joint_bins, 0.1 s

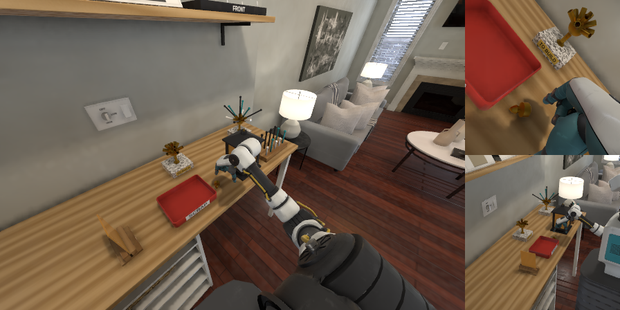R joints 16 35 108 45 -82 -12, 499 -345 81, 3 -2 -100, 91 41 2, 59, tips 15 -5 124, 15 96 127, 7 44 74, -10 40 66, -21 39 60. Torso joints 410. Base. Head -37 38. Camera 64 -57 625, 62 -47 -62, -61 -80 0

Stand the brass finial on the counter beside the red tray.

125 126 128 130 138 105 118 128 130 128 128 128 128 128 128 128 128 128 128 128 128 128 128 128 128 128 128 128
